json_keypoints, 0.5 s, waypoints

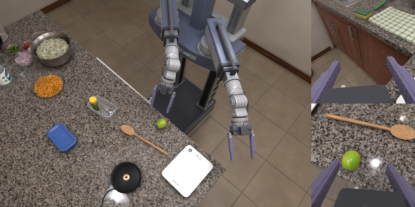R 497 204 1035, 52 18 -84, 34 -94 1, 80. L 458 658 1115, 56 66 -50, 76 -65 0, 80. Camera 962 598 2081, -38 -35 -86, -70 71 2
{"right": {"points": [435.1, 182.0, 1135.9, 480.0, 250.7, 1035.1, 514.0, 156.7, 1035.7]}, "left": {"points": [391.2, 578.9, 1175.1, 496.3, 625.9, 1114.8, 419.9, 690.4, 1114.8]}}

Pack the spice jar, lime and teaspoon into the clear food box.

{"right": {"points": [402.5, 225.0, 1140.6, 465.8, 286.1, 1044.9, 482.1, 187.5, 1044.9]}, "left": {"points": [391.3, 579.0, 1175.0, 496.4, 626.0, 1114.7, 420.0, 690.5, 1114.8]}}
